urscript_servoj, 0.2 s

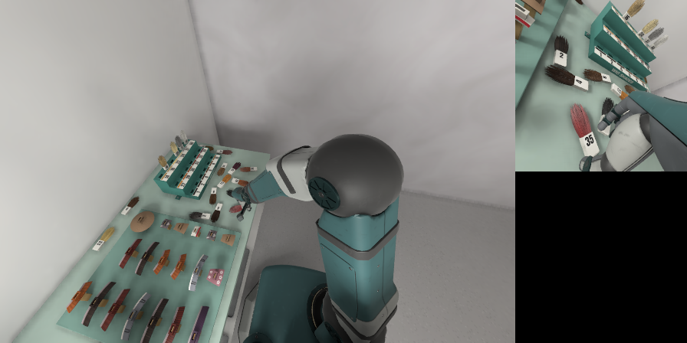R joints -47 21 131 -3 -13, 363 335 44, 5 -15 -99, 53 84 -10, 29, tips 15 16 124, 15 78 125, 7 43 74. Torso joints 478. Base. Head 13 50. Camera 15 191 715, 63 15 -77, 23 -97 0
servoj([-0.8201, 0.3597, 2.2788, -0.0554, -0.2315])
rq_move(177)
set_thumb([0.015, 0.016, 0.124])
set_index([0.015, 0.078, 0.125])
set_middle([0.007, 0.043, 0.074])
set_torso([0.478])
set_base([0.000, 0.000, 0.0000])
set_head([0.2326, 0.8727])

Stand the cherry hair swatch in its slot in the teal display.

servoj([-0.8363, 0.3801, 2.3146, -0.2199, -0.3067])
rq_move(176)
set_base([0.000, 0.000, -0.0001])
